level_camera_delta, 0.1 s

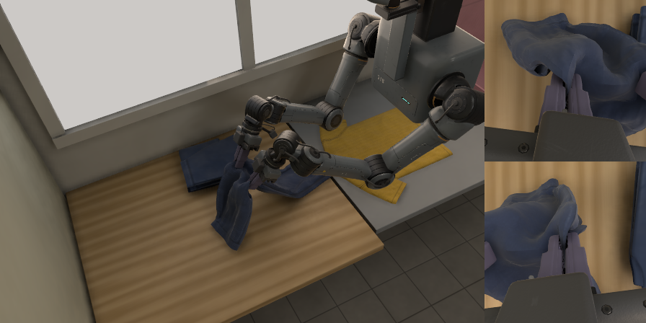R -117 1157 1073, -40 82 -40, -51 16 84, 7. L -69 1157 975, -56 82 -3, -25 -14 96, 7. Base. Camera 1355, -6 73 68, 100 9 0

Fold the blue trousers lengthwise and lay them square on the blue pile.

R501492501500500502499 L500492500499501501498 B500500500
